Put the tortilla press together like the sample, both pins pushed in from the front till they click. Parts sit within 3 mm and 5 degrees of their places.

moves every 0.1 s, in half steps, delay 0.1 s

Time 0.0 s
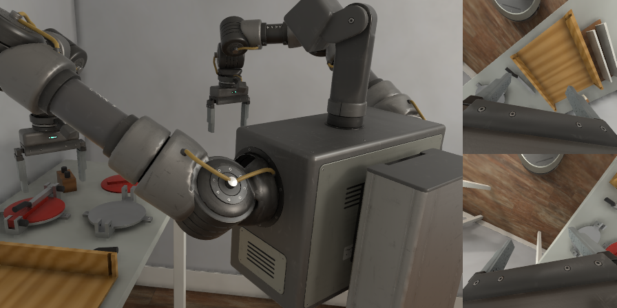C518 R499583560500600500419500442110e559508537 L403593468500600500419500442110e414513408

hold
B502500498
B507500493
B514500485
B521500478
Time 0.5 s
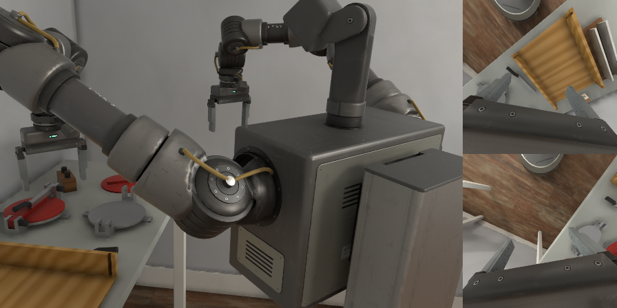C518 R500582561500600500418500442110e559508538 L403593470500600500418500442110e413513410

R499504509 L499502509 B528499470
R500504507 B534499463
B540498458
B546498453
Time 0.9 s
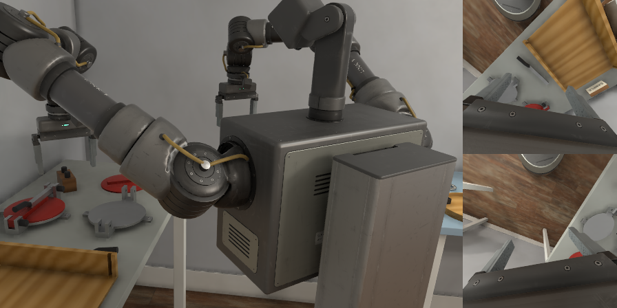C518 R507583578500600500413500451110e563508547 L402593497500600500413500451110e406513432

R502500504 B551498448
B556497442
L500502507 B559496437
B563496434
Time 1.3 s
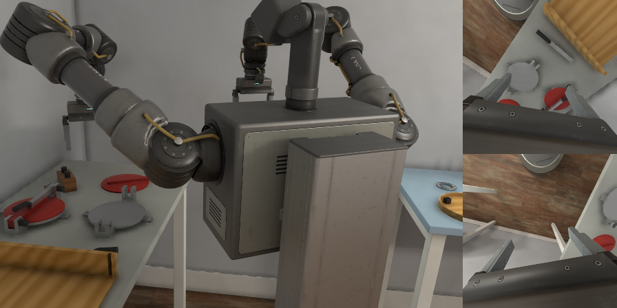C518 R520583600500600500407500464110e572508563 L404593535500600500407500464110e399513475

B566496433
B568496430
R503500499 B570495427
B571495426
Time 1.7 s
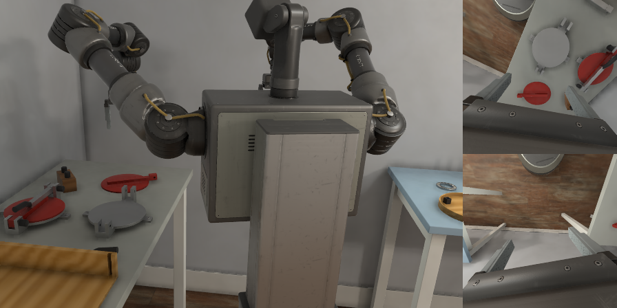C518 R548583631500600500401500487110e587508581 L420593596500600500401500487110e400513531

B569495428
B569495428
L505496496 B568495430
B566495433
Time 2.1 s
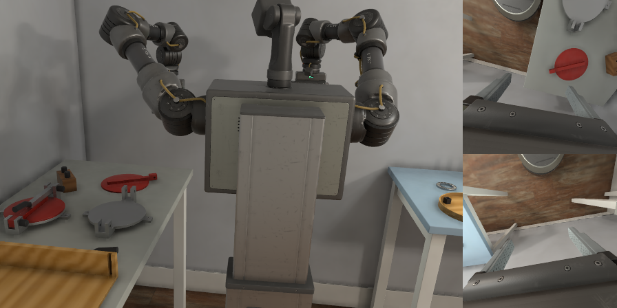C518 R581583655500600500400500510110e608508597 L449593650500600500400500510110e414513591

B563496435
B560496439
B556496443
B552497447
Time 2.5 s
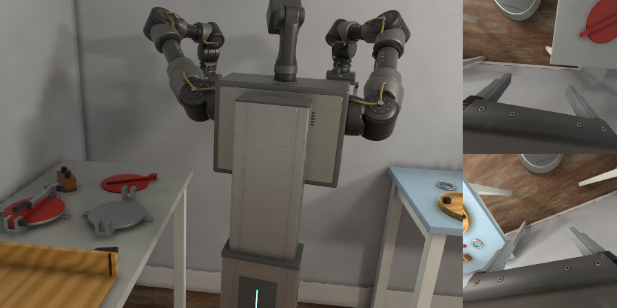C518 R610583668500600500404500527110e629508607 L479593686500600500404500527110e438513640

B547497453
R498498496 L498498496 B541497458
B534498465
B529498473
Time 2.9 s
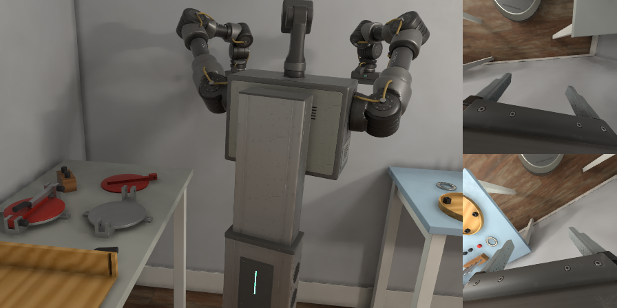C518 R640583675500600500410500543110e646508611 L513593715500600500410500543110e462513673

R495496497 L494498494 B522499480
B515499486
L493498496 B508499493
hold
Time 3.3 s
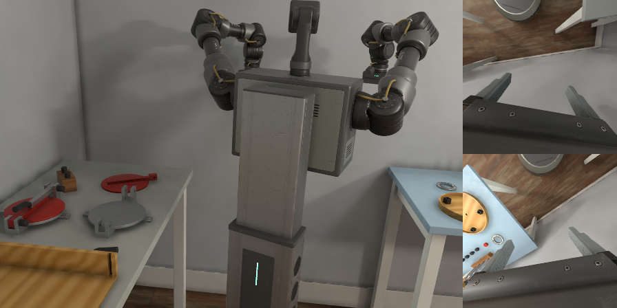C518 R650583677500600500412500548110e654508613 L526593724499600500412500548110e475513688

B500499503
B500499508
B500499514
B500499520
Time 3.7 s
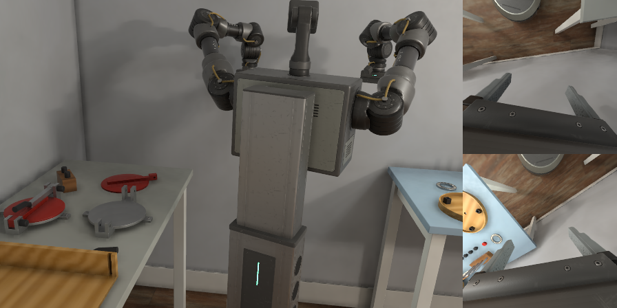C518 R647583678500600500411500546110e654508615 L522593723500600500411500546110e474513687

R498500503 L498502503 B500499526
B500499532
R496498500 B500499538
L497498498 B500499543
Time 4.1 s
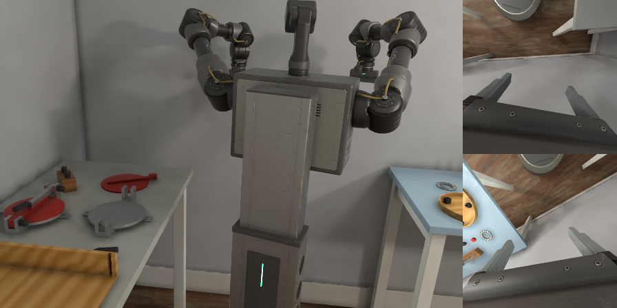C518 R639583686500600500408500540110e649508623 L511593721500600500408500540110e464513681

B500499547
B500499552
B501499557
R498500499 L498500499 B501499561
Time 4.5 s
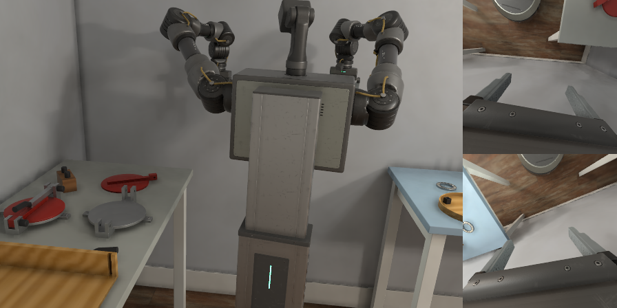C518 R618583699500600500403500524110e640508637 L486593713500600500403500524110e448513668

B501499566
B500499569
R498498499 L499500497 B500499572
B501499574
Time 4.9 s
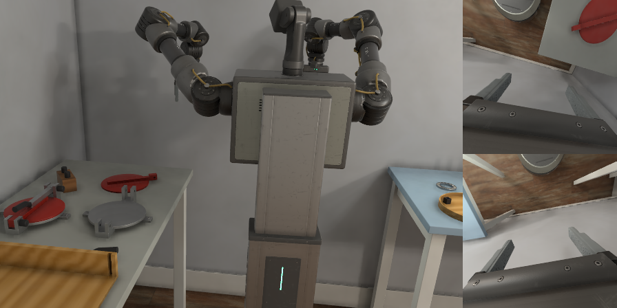C518 R589583711500600500400500504110e624508654 L457593697500600500400500504110e430513647

L499498497 B501499576
R500500500 B501499580
B501499582
B501499582
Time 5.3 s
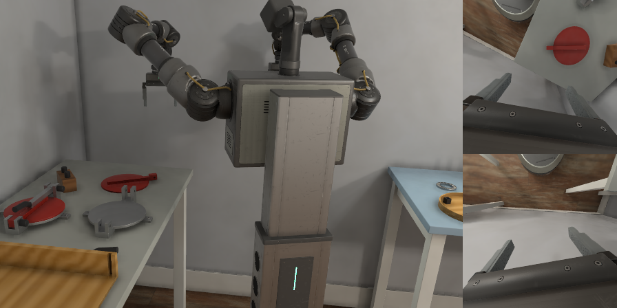C518 R553583716500600500402500480110e601508669 L428593672500600500402500480110e414513617

B501499584
B501499585
B501498586
L501500498 B501498586
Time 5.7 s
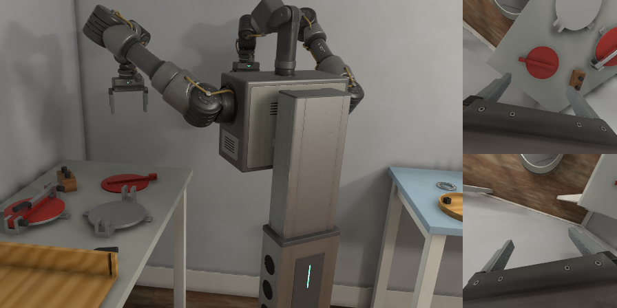C518 R514583713500600500410500456110e572508679 L404593638500600500410500456110e405513581

B501498586
B501498584
B501498584
B501498582
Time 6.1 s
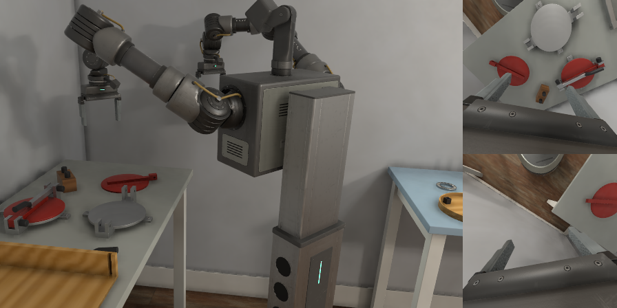C518 R477583699500600500424500435110e542508682 L390593599500600500425500434110e405513544

B501498579
B501498577
L502498501 B502498574
B502498572
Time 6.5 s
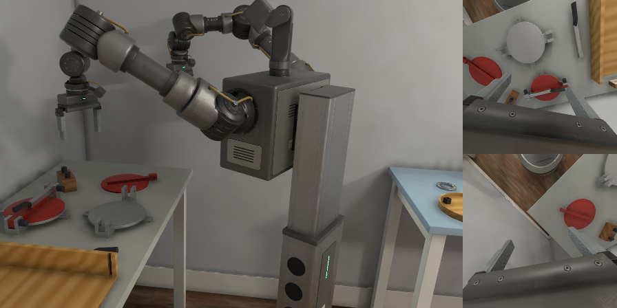C518 R447583678500600500442500418110e514508677 L387593560500600500443500418110e415513510

R502500501 B502498570
B502498566
B502497561
B502497557
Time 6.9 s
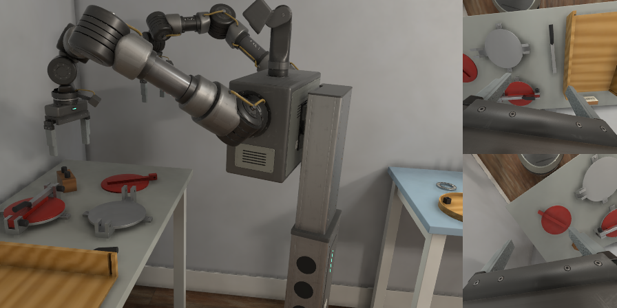C518 R426583655500600500460500408110e491508667 L391593527500600500461500408110e429513483

R502500504 B502497553
L501500503 B502497549
L501500503 B502497543
B502497538
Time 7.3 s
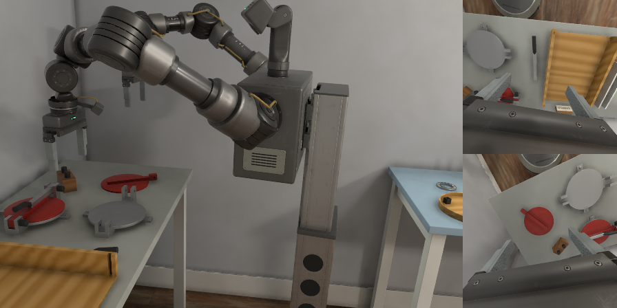C518 R413583635500600500475500403110e475508657 L399593503500600500476500403110e444513465

B501497534
B501497529
L499498502 B501497521
R501500503 B501497516
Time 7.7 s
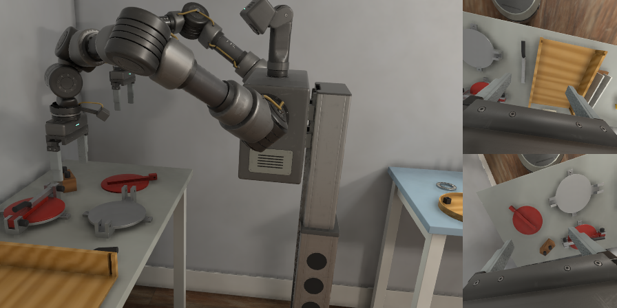C518 R407583622500600500485500401110e465508649 L405593489500600500485500401110e455513455

R501500505 B501497511
L501500503 B501497505
L501500503
hold
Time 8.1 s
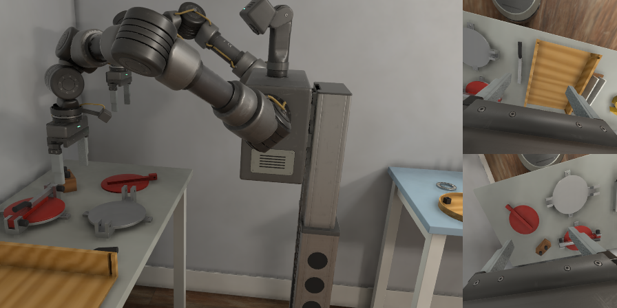C518 R405583619500600500487500401110e463508647 L407593486500600500488500401110e458513452

R500500500
hold
hold
R499512506500488500460 L494518510500500500460 B500500500
R499528513500474500460 L488542521500498500460
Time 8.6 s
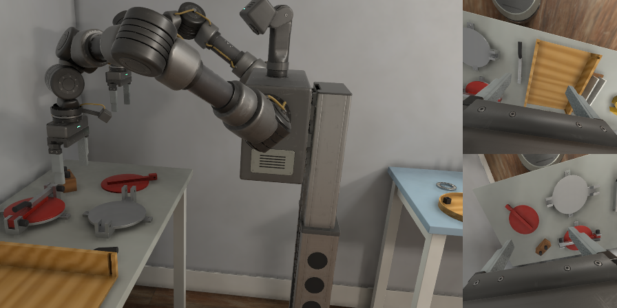C518 R405583619500600500488500401110e462508647 L407593486500600500488500401110e458513452

R497544521500456500460 L477572535500498500460
R495554527500442500460 L470592547500496500460
R492556528500430500464 L464608556500496500460
R495554527500426500500 L463614557500494500470e436576541
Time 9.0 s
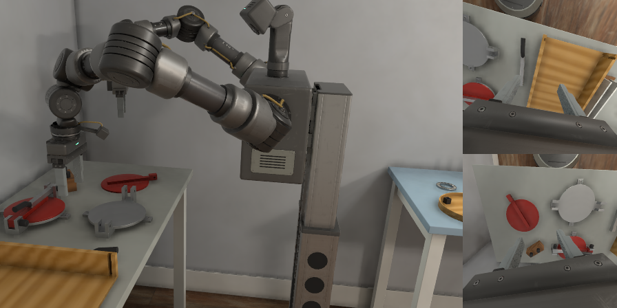C518 R405592623500600500520500402059e461511650 L402608493500600500490500401067e451520456

R497550524500424500500e491524523 L462618559502494501500e437590544
R498548522500422500500e486532527 L463620557502494501500e440600546
R497544521500422500500e488532523 L464620556502494501500
R497544521500424500500e489532522 L465620551e456600550
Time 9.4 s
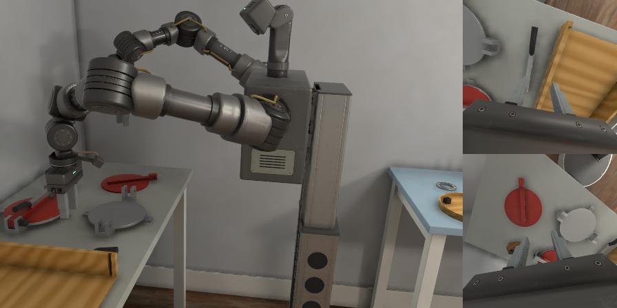C518 R404602628500600500567500426044e459516655 L395631505501600500493500400044e438536465

R498542520500424500500e490528517 L473610542501496503500e466594545
R498540520500422500500e490528520 L482596531
R499540518500422500500e491526515 L490572517
R499540518500422500500e491530518 L496552507
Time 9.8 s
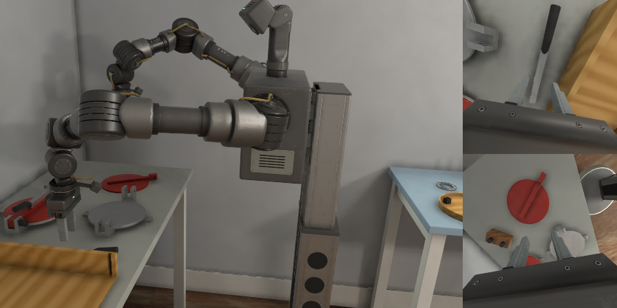C518 R403610632500600500595500470044e457522659 L390653513500600500496500400044e431554475

R498540520500422500500e491534518 L499526502
R497538521500420500500e491534518
R498540520500422500500e492532516 L500500500
R496538519500422500500e495528516
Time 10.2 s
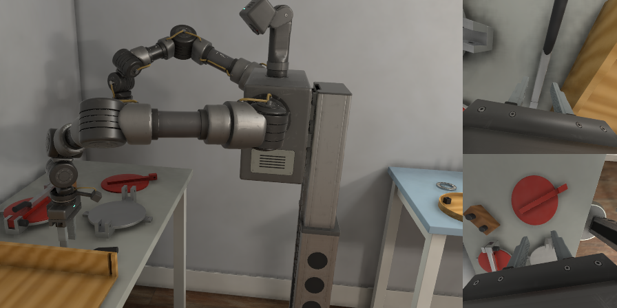C518 R403618636500600500597500523044e456528662 L390658513500600500496500400044e430559477

R499540518500422500500e495530516
R498540520500422500500e496528514
R498542520500422500500e495532513
R495544520499422502500e495532513
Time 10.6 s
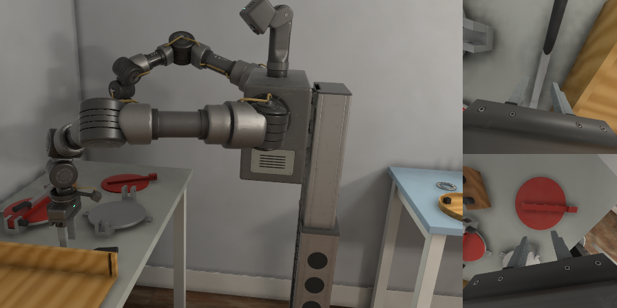C518 R402626640501600500573500569044e454534665 L390658513500600500496500400044e430559476

R495544520499420502500e495534513
R497546521500422500500e496532511
R499548521500422500500e496534511
R498552520500422500500e496540511
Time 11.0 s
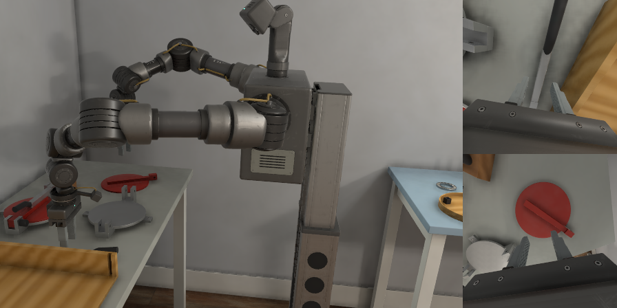C518 R401635644500600500527500596044e453540667 L390657513500600500496500400044e430559476

R496556519499422502500e496546514
R496562519500426500500e495548509
R498566520500438500500e494552506
R498566515502454501500e495550504
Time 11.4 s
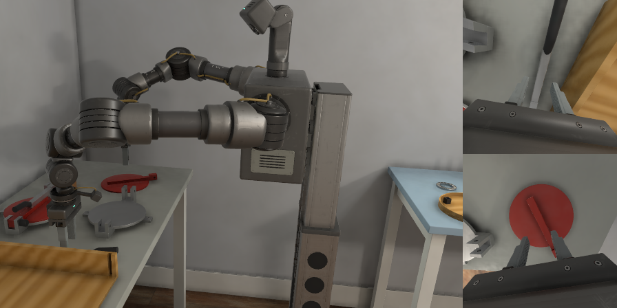C518 R401647647500600500476500597044e452549669 L390657513500600500496500400044e430559476

R499558509502474501500
R501544503
R500524500
hold
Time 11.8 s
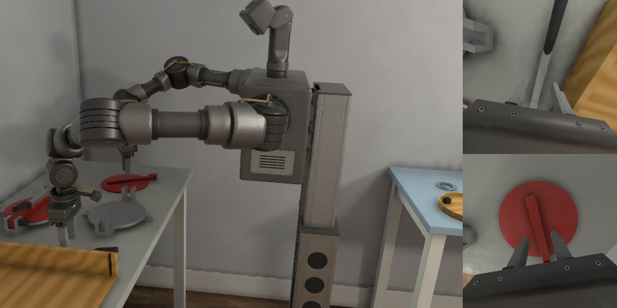C518 R401658649500600501461500592044e451557669 L390657513500600500496500400044e430559476

R500500500499500502500
hold
hold
hold
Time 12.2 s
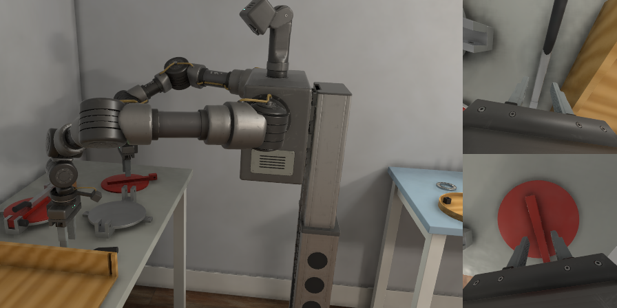C518 R401658649500600500461500592044e451558669 L390657513500600500496500400044e430559476

R501520498
R499538497
R501546498
R500534500498500499500
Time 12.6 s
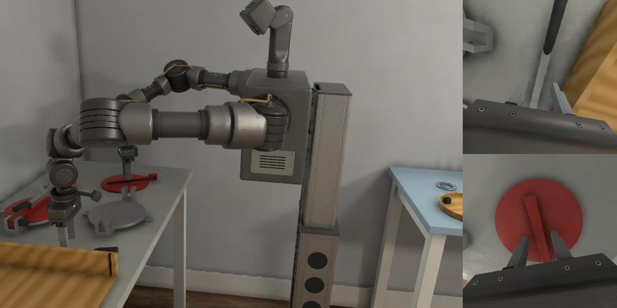C518 R400663649500600500461500592044e451561669 L390657513500600500496500400044e430559476

R501520498
R501506498500500500500
hold
R500498500500500500460
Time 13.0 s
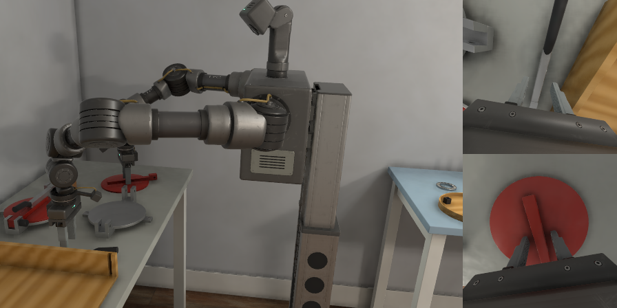C518 R400666649500600500461500592044e450564668 L390657513500600500496500400044e430559476

R500500500500500500460
R500500500500500500460
R500500500500500500471
hold
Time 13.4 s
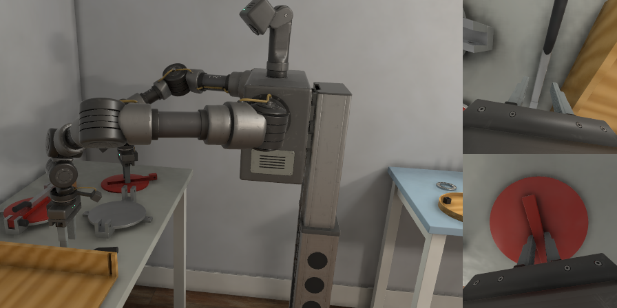C518 R400666649500600500461500592019e450564667 L390657513500600500496500400044e430559476

hold
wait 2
R500480500
R500456500500502500500
R499422497499508502500
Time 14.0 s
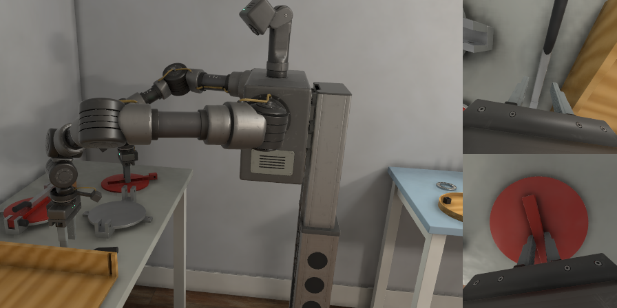C518 R400665649500600500461500592019e450564668 L389658513500600500496500400044e430559476

R503398488499518502500
R505394468496536502500
R507404446495550504500
R508432428495558504500
